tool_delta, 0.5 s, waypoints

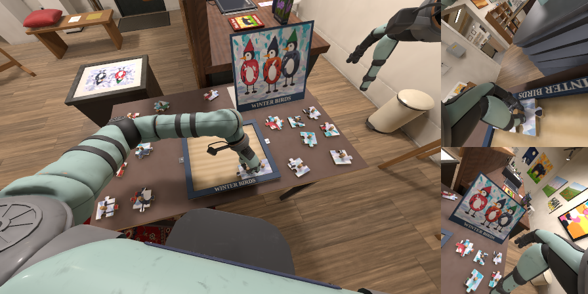R 299 214 310, 0 100 0, 18 0 98, 81, tips 13 -10 103, 18 89 104, 3 90 105. L 76 498 193, 2 100 0, -79 2 61, 4, tips 14 -30 104, 21 -46 106, 6 -47 105. Camera 529, -4 87 50, 100 4 0

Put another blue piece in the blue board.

R500500500 L500500500500500500503t500501500i500499500m500497501
